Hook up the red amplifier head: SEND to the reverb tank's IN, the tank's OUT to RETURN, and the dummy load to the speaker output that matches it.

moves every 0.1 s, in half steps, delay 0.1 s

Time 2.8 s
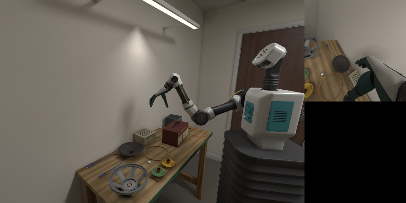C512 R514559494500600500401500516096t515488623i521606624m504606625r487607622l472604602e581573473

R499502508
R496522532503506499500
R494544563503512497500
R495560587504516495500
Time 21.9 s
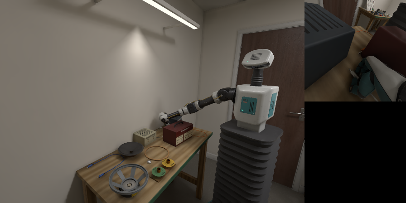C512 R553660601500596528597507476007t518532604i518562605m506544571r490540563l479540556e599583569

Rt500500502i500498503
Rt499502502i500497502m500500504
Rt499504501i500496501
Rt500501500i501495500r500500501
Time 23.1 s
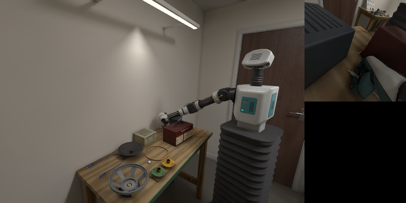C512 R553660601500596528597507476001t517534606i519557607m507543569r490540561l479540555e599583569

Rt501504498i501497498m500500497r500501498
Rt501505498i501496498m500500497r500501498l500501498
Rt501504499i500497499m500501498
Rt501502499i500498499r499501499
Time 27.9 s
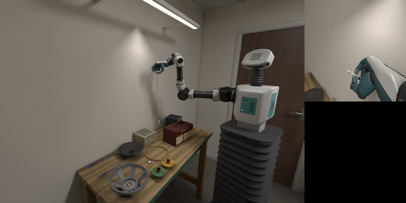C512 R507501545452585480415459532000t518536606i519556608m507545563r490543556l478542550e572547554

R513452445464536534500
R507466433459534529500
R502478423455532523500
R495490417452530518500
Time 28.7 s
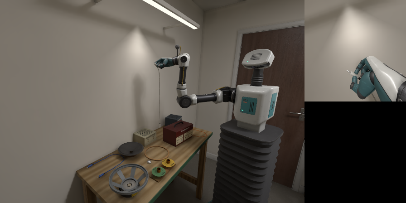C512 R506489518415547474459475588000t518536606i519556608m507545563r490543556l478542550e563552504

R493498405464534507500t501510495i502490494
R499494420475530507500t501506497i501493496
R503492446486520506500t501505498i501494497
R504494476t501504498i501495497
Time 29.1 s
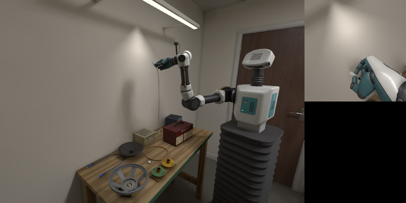C512 R504489500408536484482497598000t518536606i519556608m507545563r490543556l478542550e569550481

R503496497497502501500
R503498503
hold
hold
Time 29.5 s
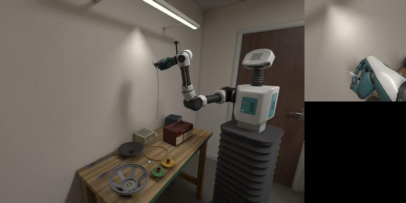C512 R503488497407535487486500599000t518536606i519556608m507545563r490543556l478542550e571549478

hold
hold
hold
hold
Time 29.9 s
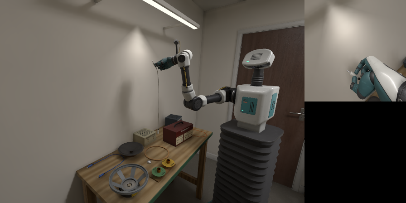C512 R503488497407535487486500599000t518536606i519556608m507545563r490543556l478542550e571549477

hold
hold
hold
hold
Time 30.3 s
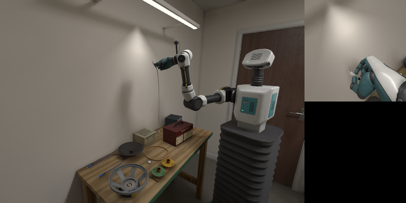C512 R503488497407535487486500599000t518536606i519556608m507545563r490543556l478542550e571549478

hold
hold
hold
hold
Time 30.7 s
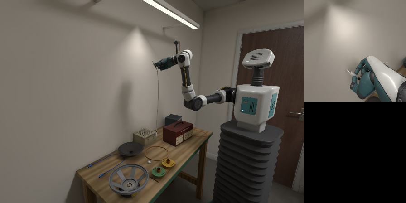C512 R503488497407535487486500599000t518536606i519556608m507545563r490543556l478542550e571549478

hold
hold
hold
hold
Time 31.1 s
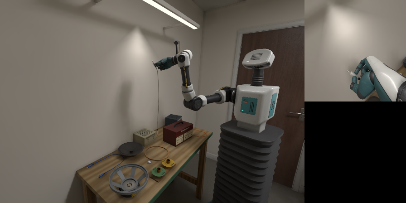C512 R503488497407535487486500599000t518536606i519556608m507545563r490543556l478542550e571549478

hold
hold
hold
hold
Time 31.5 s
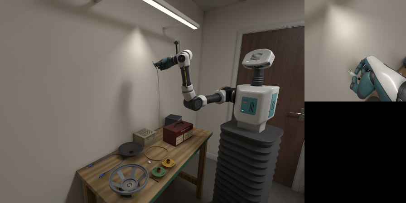C512 R503488497407535487486500599000t518536606i519556608m507545563r490543556l478542550e571549478

hold
hold
hold
hold
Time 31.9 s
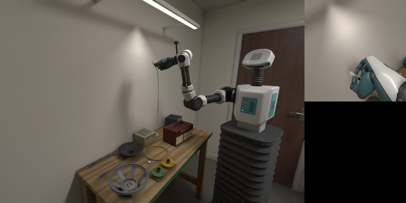C512 R503488497407535487486500599000t518536606i519556608m507545563r490543556l478542550e571549478

hold
hold
hold
hold
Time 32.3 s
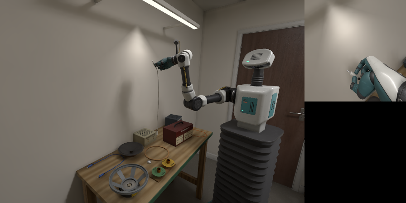C512 R503488497407535487486500599000t518536606i519556608m507545563r490543556l478542550e571549478

hold
hold
hold
hold
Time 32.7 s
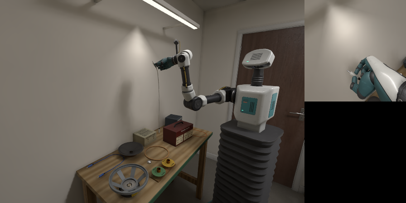C512 R503488497407535487486500599000t518536606i519556608m507545563r490543556l478542550e571549478

hold
hold
hold
hold
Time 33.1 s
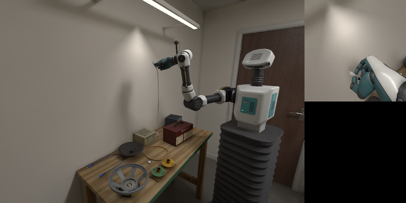C512 R503488497407535487486500599000t518536606i519556608m507545563r490543556l478542550e571549478

hold
hold
hold
hold
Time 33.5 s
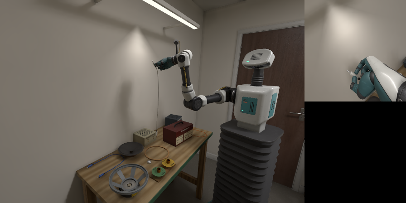C512 R503488497407535487486500599000t518536606i519556608m507545563r490543556l478542550e571549478

hold
hold
hold
hold
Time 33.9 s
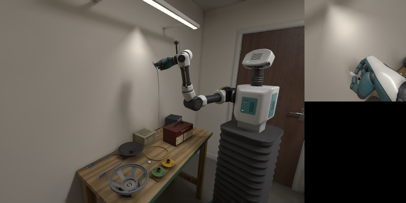C512 R503488497407535487486500599000t518536606i519556608m507545563r490543556l478542550e571549478

hold
hold
hold
hold
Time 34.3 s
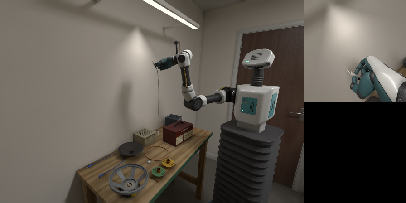C512 R503488497407535487486500599000t518536606i519556608m507545563r490543556l478542550e571549478

hold
hold
hold
hold
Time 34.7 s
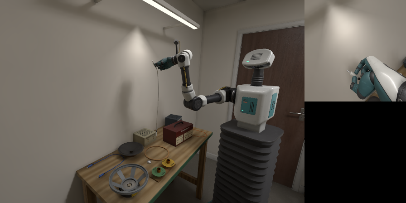C512 R503488497407535487486500599000t518536606i519556608m507545563r490543556l478542550e571549478

hold
hold
hold
hold
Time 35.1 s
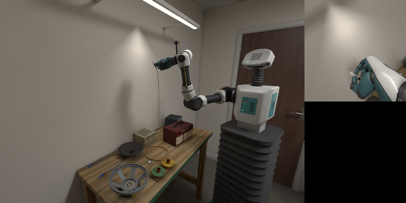C512 R503488497407535487486500599000t518536606i519556608m507545563r490543556l478542550e571549478

Rt499504498
hold
hold
hold
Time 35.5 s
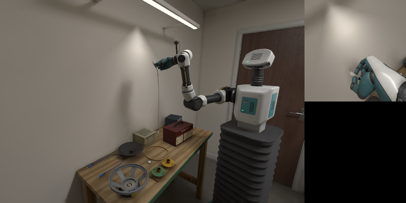C512 R503488497407535487486500599000t517535606i519556608m507545563r490543556l478542550e571549478

hold
hold
hold
hold
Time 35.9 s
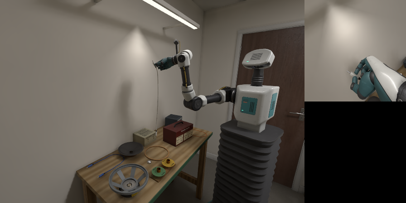C512 R503488497407535487486500599000t517535606i519556608m507545563r490543556l478542550e571549478

hold
B502501498
B505505493
B511510486
